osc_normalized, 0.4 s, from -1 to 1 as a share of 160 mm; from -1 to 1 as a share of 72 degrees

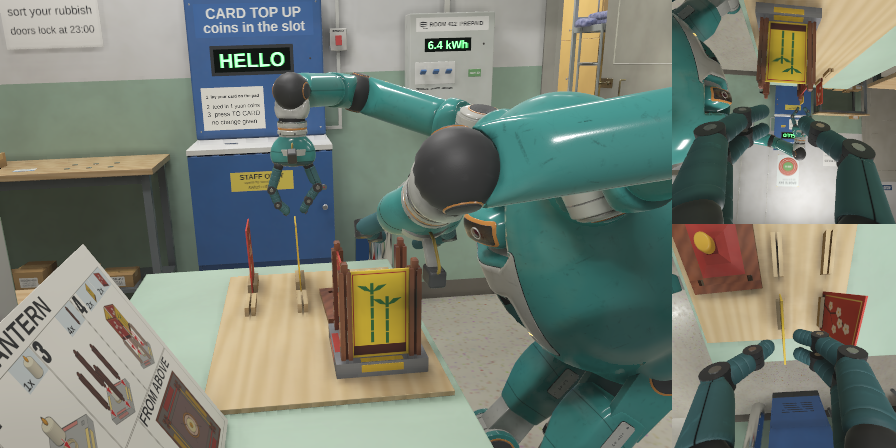R 488 -195 181, 2 0 -100, 100 0 2, 20, tips 0 -19 145, 12 18 146, -12 18 147. L 372 293 259, 2 -87 -49, 100 2 0, 31, tips 0 25 145, 12 -24 147, -12 -24 147. Base. Camera 512 952 464, -9 -96 -27, -99 10 -3

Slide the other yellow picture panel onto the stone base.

[0.004, 0.000, -0.182, 0.002, -0.005, 0.000, 0.75, 0.000, 0.024, 0.006, 0.000, -0.018, 0.007, 0.000, -0.025, 0.000, 0.000, 0.000, 0.000, 0.000, 0.000, 0.000, 0.50, 0.000, 0.000, 0.000, 0.000, 0.000, 0.000, 0.000, 0.000, 0.000, 0.000, 0.000, 0.000]
